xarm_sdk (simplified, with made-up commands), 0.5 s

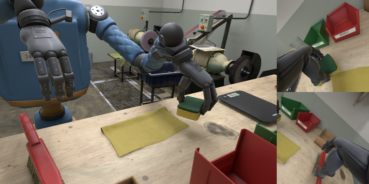R 575 -1 180, 9 1 -100, 99 10 9, 70, tips 17 3 123, 27 90 124, 6 90 125, -16 90 121. L 649 358 87, 1 1 -100, -89 -45 -1, 51, tips 17 -12 124, 27 -80 125, 6 -79 125, -15 -75 121. Camera 1002 -42 360, -78 46 -42, 48 87 4
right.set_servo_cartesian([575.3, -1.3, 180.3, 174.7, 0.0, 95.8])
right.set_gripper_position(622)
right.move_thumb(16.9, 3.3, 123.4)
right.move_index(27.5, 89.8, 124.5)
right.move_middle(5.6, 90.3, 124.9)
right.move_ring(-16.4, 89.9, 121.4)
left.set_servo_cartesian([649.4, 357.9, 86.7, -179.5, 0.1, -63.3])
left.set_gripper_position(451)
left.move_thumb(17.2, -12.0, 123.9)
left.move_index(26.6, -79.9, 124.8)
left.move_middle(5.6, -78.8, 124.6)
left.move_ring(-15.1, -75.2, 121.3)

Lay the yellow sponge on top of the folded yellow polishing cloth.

right.set_servo_cartesian([575.4, -1.2, 180.0, 174.7, 0.0, 95.8])
right.set_gripper_position(621)
right.move_thumb(17.0, 3.4, 123.4)
right.move_index(27.7, 89.8, 124.2)
right.move_middle(5.6, 90.4, 124.8)
right.move_ring(-16.8, 90.1, 121.4)
left.set_servo_cartesian([606.9, 259.7, 70.9, -180.2, 0.3, -80.4])
left.set_gripper_position(314)
left.move_thumb(17.0, -17.3, 123.6)
left.move_index(26.5, -78.3, 124.7)
left.move_middle(5.6, -76.9, 124.2)
left.move_ring(-14.5, -73.0, 121.0)
